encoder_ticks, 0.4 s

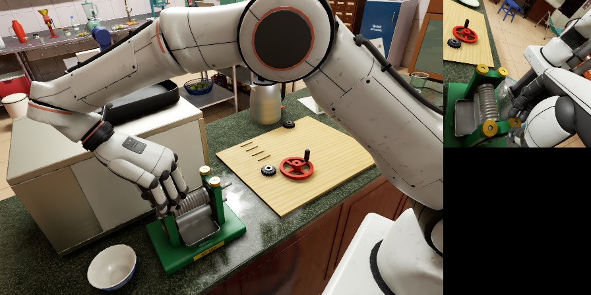R joints -26 40 71 -55 134 123, 553 192 189, 0 -1 -100, -83 -56 1, 15, tips 15 49 175, 31 82 177, 6 87 178, -18 80 173, -39 83 155. Torso joints 507. Base. Camera 124 413 626, 58 -59 -56, -75 -66 -9
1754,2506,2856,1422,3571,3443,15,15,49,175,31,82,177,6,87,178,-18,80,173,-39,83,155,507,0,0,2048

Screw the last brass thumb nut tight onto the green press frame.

1756,2508,2852,1426,3574,3452,0,33,85,160,28,65,170,6,73,172,-18,80,173,-39,82,155,507,0,0,2048
